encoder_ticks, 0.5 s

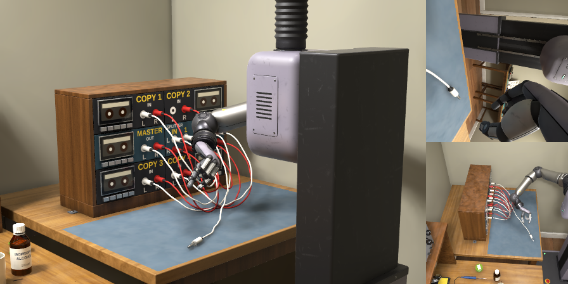R joints 72 48 86 102 137 74 27, 346 -8 928, -2 73 -68, -99 6 9, 14, tips 12 20 104, 12 58 105, 5 36 62, -8 34 56. Torso joints 820. Base. Camera -802 1023 1334, 71 -68 -19, -69 -72 0
2872,2599,3026,3210,3612,2886,2351,14,12,20,104,12,58,105,5,36,62,-8,34,56,820,0,0,2048

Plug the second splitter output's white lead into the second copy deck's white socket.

2828,2418,2942,3128,3468,2935,2231,14,12,21,104,12,58,105,5,36,63,-8,34,55,820,0,0,2048
